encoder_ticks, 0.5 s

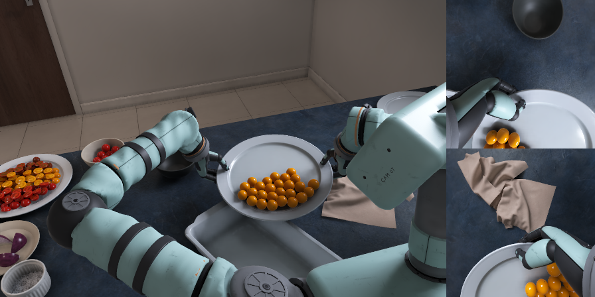R joints 82 42 -45 125 119 -139 -68, 478 -56 135, 82 36 -45, -34 -32 -88, 0, tips 15 47 97, 21 57 107, 3 61 109. L joints 96 77 -77 102 136 -74 157, 539 160 123, 13 -89 -43, -6 -44 90, 1, tips 16 -48 97, 18 -59 107, 4 -63 110. Torso joints 200. Camera -182 320 712, 79 -16 -58, -24 -97 -6
2983,2521,1535,3471,3406,463,1273,0,15,47,97,21,57,107,3,61,109,3141,2921,1175,3214,3597,1205,3838,1,16,-48,97,18,-59,107,4,-63,110,200

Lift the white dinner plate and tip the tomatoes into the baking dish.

3074,2533,1434,3562,3462,489,1464,0,19,63,85,19,45,104,3,51,107,3119,2974,1183,3307,3592,1228,3820,0,20,-64,83,17,-45,104,4,-53,108,199
